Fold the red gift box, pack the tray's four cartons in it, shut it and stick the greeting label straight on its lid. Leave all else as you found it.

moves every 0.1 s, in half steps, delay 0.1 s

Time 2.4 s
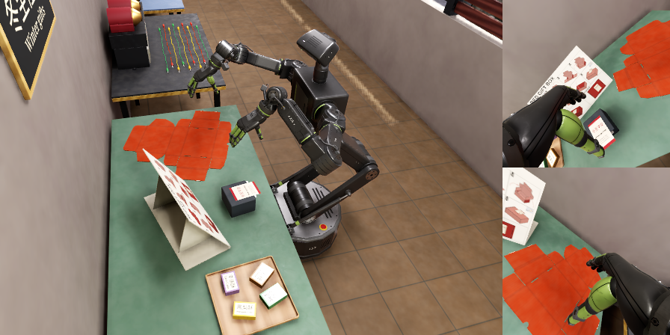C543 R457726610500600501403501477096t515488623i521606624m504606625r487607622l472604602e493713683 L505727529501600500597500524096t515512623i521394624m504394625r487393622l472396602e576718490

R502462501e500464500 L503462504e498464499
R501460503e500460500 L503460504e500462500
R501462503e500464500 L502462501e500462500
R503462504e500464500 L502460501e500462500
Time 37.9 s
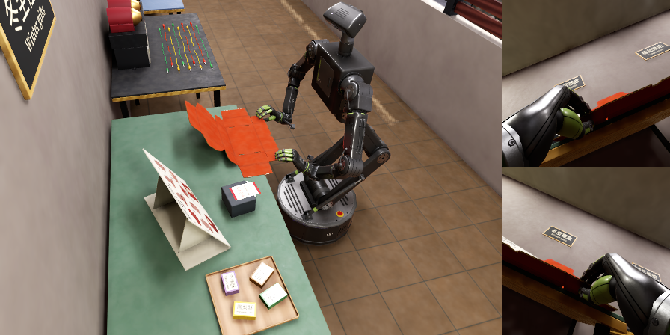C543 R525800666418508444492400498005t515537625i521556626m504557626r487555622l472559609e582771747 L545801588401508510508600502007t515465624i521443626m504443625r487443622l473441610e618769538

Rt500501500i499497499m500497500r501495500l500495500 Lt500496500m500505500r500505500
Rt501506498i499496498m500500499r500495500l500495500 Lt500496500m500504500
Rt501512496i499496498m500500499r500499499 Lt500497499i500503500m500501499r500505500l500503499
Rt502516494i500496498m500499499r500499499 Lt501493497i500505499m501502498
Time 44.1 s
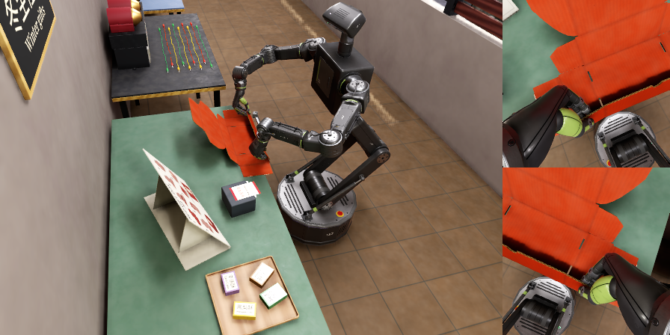C543 R507788661559578480420556480000t515538624i521551626m504553625r487551622l472550610e538741740 L526789583543578546580444520000t516461624i521447625m503447625r487450622l472450609e587727524

R517494507490500538500e534488546 L520498505490498538500
R517496507492500539500 L520498505490498538500
R517496507492500539500i500498499 L520500505490500538500t500488496
R515498506490492534500 L519500504492508535500
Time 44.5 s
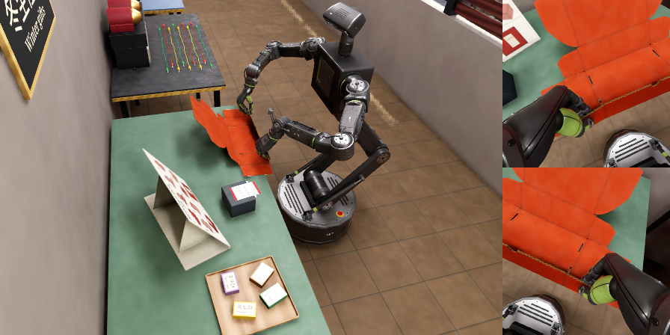C543 R510787662532591473406526476000t515538624i521551626m504553625r487551622l472550610e547738752 L529788584516591539594474523000t516461624i521446625m503447625r487450622l472450609e600727518

R510498503493480528500 L514500503493518528500i500505498
R505500503497472526500 L510500503492526526500
R505502503497470526500 L508502502491528525500
R503500502498468520500 L503500502491530520500
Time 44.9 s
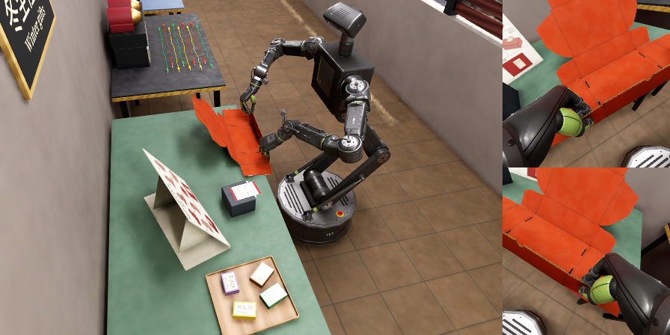C543 R511787662518595473409505459000t516538624i521552626m504553625r487551622l472550610e552737757 L531788585503595532600495507000t516460624i521446625m503447626r487451622l472450609e606727516

R498500499502466513500t500513496i500497498r500498499 L497498501490534513500
R489498496505464507500 L488498500492536507500e483480502
R485500494506460506500 L484498500492538502500t499489496i499507498m501503498e476478502
R486500492506460506500 L483498502492538502500
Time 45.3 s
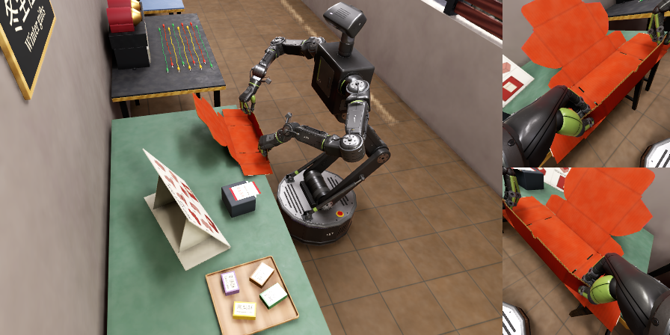C543 R510787661516597480423500436000t516538625i521552626m504552624r487549621l472550610e551736757 L529788585505597525598500480000t516460624i521445626m504448625r488452621l472450609e604724516

R490500490507460504500 L485498503492538502500
R491500488505460503500 L486498504492538502500m500501500r500499500
R492500486504460505500 L485498506491540504500
R493502484503460506500t498515495 L486500508493540505500
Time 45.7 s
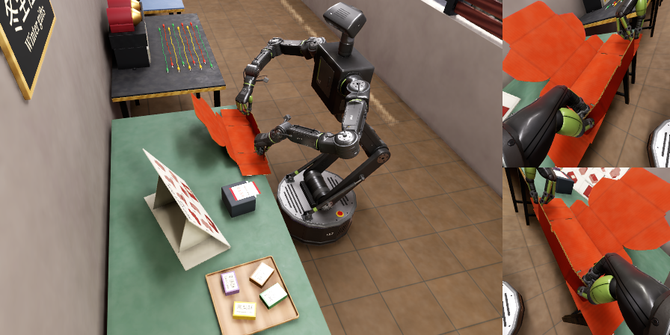C543 R507786660516598489444500417002t517535625i521551626m504552624r487549621l472550610e546735753 L526788585509598518589500454000t517462625i521446626m504449624r488453620l472450609e599722518

R492502482502460505500 L485502510494540503500
R495502481503460504500 L486500513494540503500
R496502479502460505500 L487502515494540506500t498486495i500503498m500501499
R497504477502458505500t496519494i500500499 L488502516494540506500
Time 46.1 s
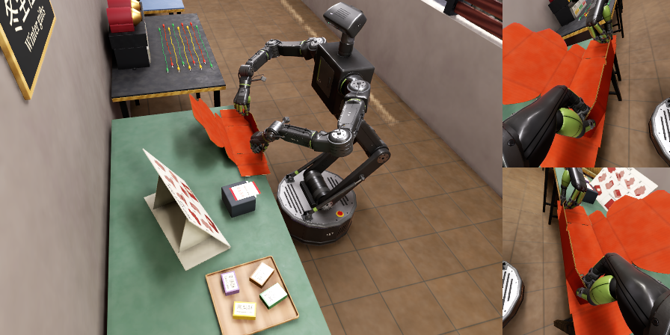C543 R505786658513599496469500405004t518532626i521549625m504552624r487549621l472550610e542736748 L523787586510599510572500431002t517466625i520448625m504449624r488452620l472450609e593722520

R500504475502458505500e475504467 L489504519494540506500t496483495i501501500
R501502482501460507500e477500471 L490502513494540506500t498488496i500505499r500499501
R503504483501460507500 L494500515496540507500
R504504484501460507500 L496502516496540507500
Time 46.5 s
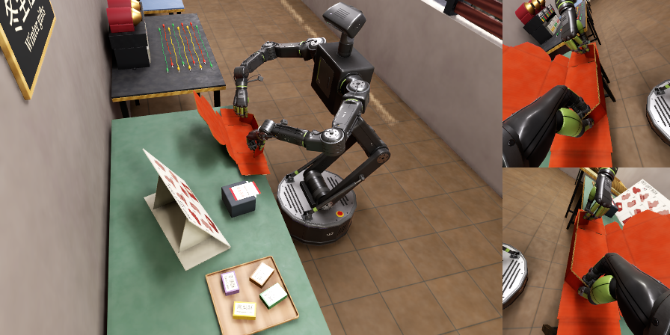C543 R504786654509600499494500400000t515536625i521551626m504552624r487549621l472550610e538737743 L521788588508600505552500414000t515461624i521446626m504449624r488451621l472450609e588724523

R504504484499460506500 L496502516496540507500e471504518
R504504484499458506500 L496502516498540508500
R506504485499458506500 L496502516498540508500
R508504486499460506500 L498504515498538508500
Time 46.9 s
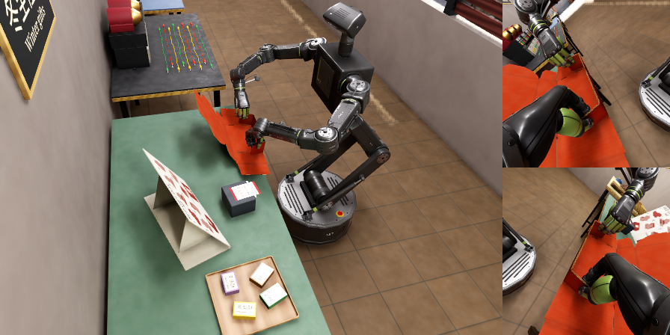C543 R504786650502600500527500404000t515537625i521551626m504552624r487549621l472550610e534738735 L519787591503600501522501402000t515461624i521446626m504449624r488451621l472450609e581725527

R511504485497460505500 L500504516498538508500
R511504485497460505500 L502504517498540508500
R510504487497460505500 L502504517498540508500
R511504488497460505500 L502504517501540507500e477504521
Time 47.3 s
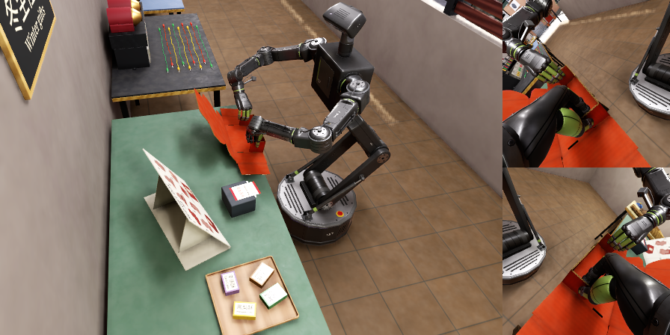C543 R505786647497600498553500415000t515538625i521552626m504552624r487549621l472550610e531739729 L519787595497600500493500400000t515461624i521446626m504448624r488450622l472450609e576727531

R511504488495460504500i500497498 L503502515501538507500m500503499r500502499
R513504489495460504500 L504502514501538507500
R513504489495460504500 L506502515502540508500
R514504492495460504500 L507502516502540508500
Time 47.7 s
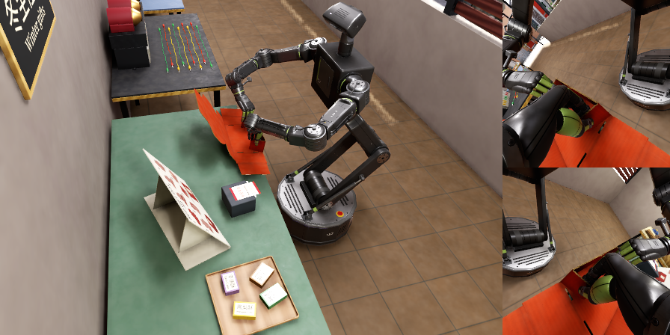C543 R507786645494600494575500434000t515538625i521552626m504552624r487549621l472550610e529739724 L519788597492600504465501406000t515461624i521446626m504448625r487450622l472450609e572728535

R514502492494460503500 L507502516502538508500
R513502493494460503500 L507502516503538506500
R513500493492460502500e491496474 L508502514503540506500e479502520
R511500492494468503500 L508500511502530505500e484498516
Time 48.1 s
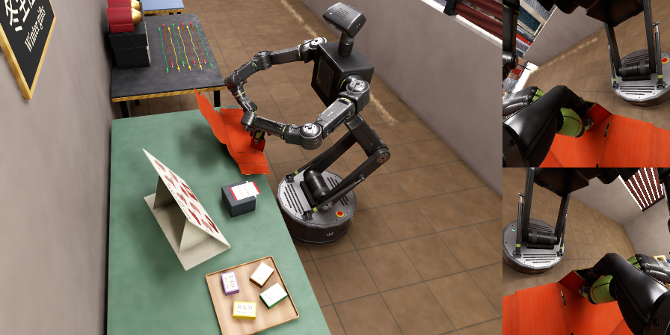C543 R510787643494599487591500458000t515538625i521552626m504552624r487551622l472550610e527739719 L520788601489599509439501420000t515461624i521447626m504448625r487450622l472450609e568729539

Rt498513495r501497499 L506500506501514503500e494498506
Lt499490496m501504497r501503499
hold
hold
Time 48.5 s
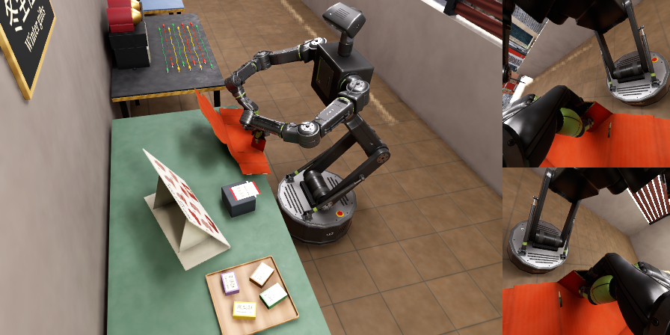C543 R510787643494599486593501464000t515538625i521552626m504552624r487551622l472550610e527739718 L521788601489599510435500424000t516461624i521446626m504448624r488451622l472450609e568729540

hold
R498498503500514500500t499507498i500499500r500498499 L500498496497486501500t499495498i500502499m500502499r500501499
R493496508502528501500t500500501i500501500r500501500 L500496488496472500500t500499500i500499500m500500501r500499500
R493494512504534500500t500498500i500502501m500502500r500502500l500502500 L500494484496464500500t500502500i500498500m500498500r500497500l500498500
R496496516504536500500t500496499i500507501m500505500r500504500l500505500 L503494483496464500500t500504500i500496500m500496500r500495500l500495500
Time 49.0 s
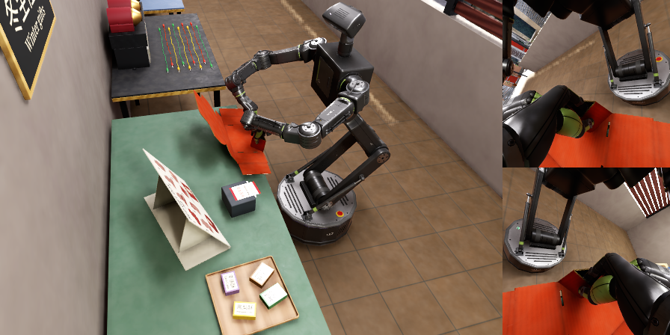C543 R509786644492599488588501453001t515536625i521552626m504552624r487551622l472550610e528739722 L520787600488599507445499417000t516462624i521445626m504448625r488450622l472450609e571728537

R496496519504536500500t500491499i500514500m500511501r500512500l500515500 L505494482497464498500t500511500i500487500m500488500r500483501l500488500
R498492520503536499500t500481499i500519500m500514501r500521500l500519500 L508494482498464499500t500520500i500483500m500482501r500480501l500478500
R498492520503536499500t500480498i500516499m500514500r500517500l500514500 L508494482498464499500r500486500
R500494521502536501500t500491500i500507499m500509500l501509500 L510494483498466499500t499508500i500494499m500492500r500492499
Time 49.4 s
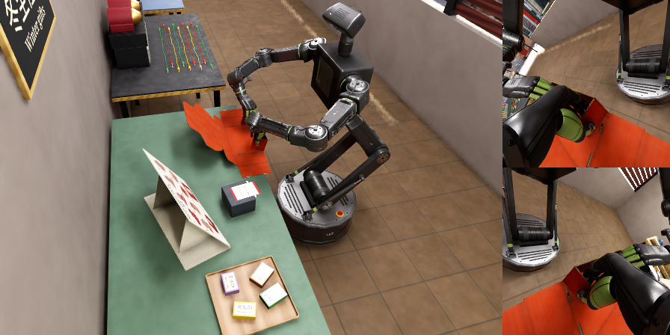C543 R508785647490599493575502433023t515526624i521565627m504563625r487564622l472564610e530739728 L521787596488599502466497406023t516473624i521433626m504436625r488435623l472436610e575727532

R504496521502534501500t500501500l500506500e517490539 L513494482501466498500t499499500i500499500l500496500e531488474
R506496522501534498500t500505501 L515496481501464498500
R506496522499536497500 L519496483501464498500
R506492522499536497500 L518492485503466499500t500499500
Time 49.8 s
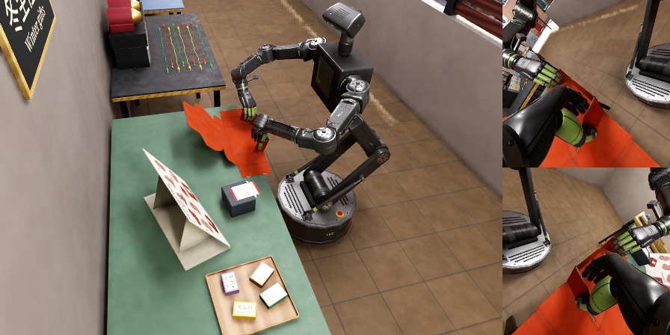C543 R508785652490599496555503416038t515519624i521572626m504572625r487573622l472575610e534737736 L523786592489599498492497400037t515480624i521427626m504428625r488427622l472425610e582725526

R505468516500536496500t500501500 L512472491504466497500
R500442509500536491500 L506448494503464495500
R497428505500536488500 L500434496503464495500
R495432504500536488500 L500436496501464494500
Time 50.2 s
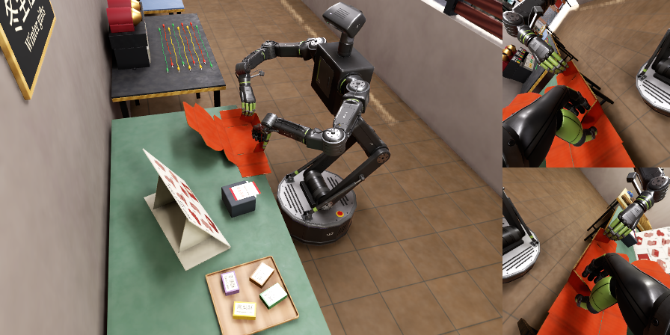C543 R509777655495600499527500404037t515521624i521572626m504572625r487573622l472575610e537733744 L526779589492600497521499402036t515479624i521428626m504428625r488427622l472425610e590720521

R488450505502536488500 L497448494501464494500e508468493
R479472504502536488500 L492462491501464494500
R470492504502536485500 L483482486500464491500
R465502505502536485500 L476498482501464489500
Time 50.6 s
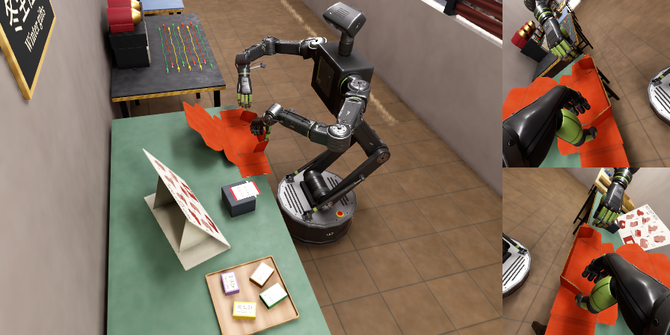C543 R506768656504600500501500400037t515521624i521572626m504572625r487573622l472575610e537730744 L524769587497600497547498412036t515479624i521428626m504428625r488427622l472425610e592715520

R465504505502534485500 L471504482501464489500
R465506505503534486500 L471504482501464489500
R465506505503534486500 L474504481502466488500
R465506505502534485500 L472504480502466488500
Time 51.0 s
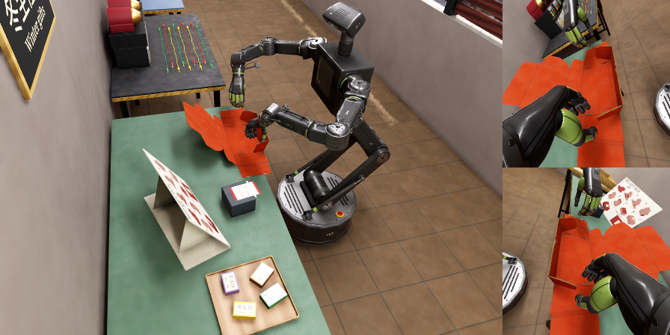C543 R498769657516599499475503403037t515521624i521572626m504572625r487573622l472575610e536730743 L518770583507600499568494427036t515479624i521428626m504428625r488427622l472425610e589715521

R464506507501534482500e492494491 L471504479503466486500
R464506507501534482500 L471506479503466486500e481490510
R465506505501534482500 L472506480506468485500e483494509
R467506506501534482500 L472504480507468483500
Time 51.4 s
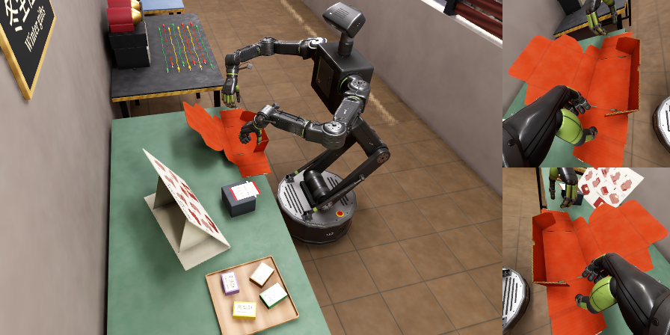C543 R491771658527596495455508411037t515521624i521572626m504572625r487573622l472575610e534730741 L513771580516599504582488444036t515479624i521428626m504428625r488427622l472425610e587714523

R464506507501534482500 L472504477509468484500
R464506507499532481500 L472506477509470484500
R466506508496532482500 L473506475511470485500
R466506508496532482500 L472506477512470486500
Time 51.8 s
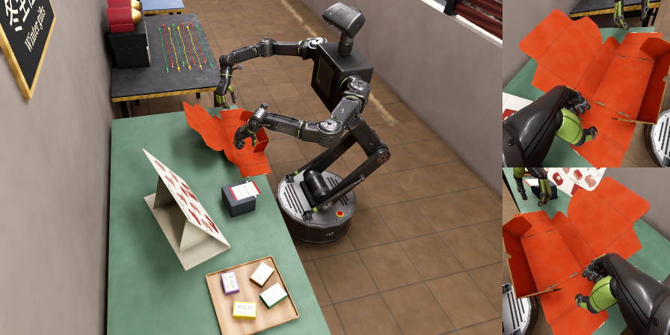C543 R483772659539591487436516425037t515521624i521572626m504572625r487573622l472575610e532730738 L507773575526595515591481463036t515479624i521428626m504428625r488427622l472425610e583715525

R466506508496532482500 L472506477515470486500
R464506507496532482500i500499500r500497500l500497500 L472506477515470486500
R466506508495532481500t500505500i500497500m500499500 L473506475516470488500
R467508506495534481500t500503500m500497500 L474506476518470489500t500497500i500503499m500502500r500503500l500503500
